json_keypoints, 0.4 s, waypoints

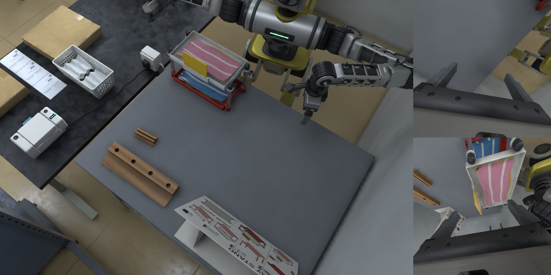R 246 -395 326, 15 57 -81, -97 24 0, 110. L 356 183 250, -4 -2 -100, -98 -20 5, 108. Base. Camera 1061 103 1236, -41 -18 -89, -39 92 -1
{"right": {"points": [228.1, -463.4, 422.7, 308.7, -410.5, 326.2, 182.8, -378.7, 325.8]}, "left": {"points": [360.9, 185.7, 369.7, 293.1, 170.9, 252.8, 418.0, 196.0, 246.8]}, "base": [0.0, 0.0, 0.000]}

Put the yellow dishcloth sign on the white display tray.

{"right": {"points": [217.4, -485.5, 423.1, 299.3, -426.8, 331.1, 173.3, -395.1, 330.8]}, "left": {"points": [352.0, 199.6, 371.6, 288.7, 187.9, 252.0, 414.3, 210.0, 251.3]}}
